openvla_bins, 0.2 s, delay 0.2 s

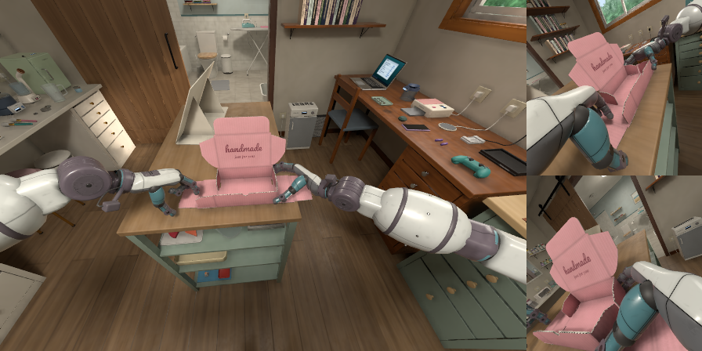R 42 32 658, -91 33 26, -7 -73 68, 119, tips 24 -17 149, 30 132 148, 7 132 155. L -267 85 591, 21 67 71, -63 65 -43, 51, tips 21 -9 153, 21 -107 155, 9 -54 93. Base. Head -6 46. Camera 524, 0 -70 -72

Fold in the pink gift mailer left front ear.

128 128 128 128 128 128 243 128 128 128 128 128 128 128 128 128 137 140 116 128 128 128 108 128 128 128 128 128 128 128 128 128 128 128 128 128 128
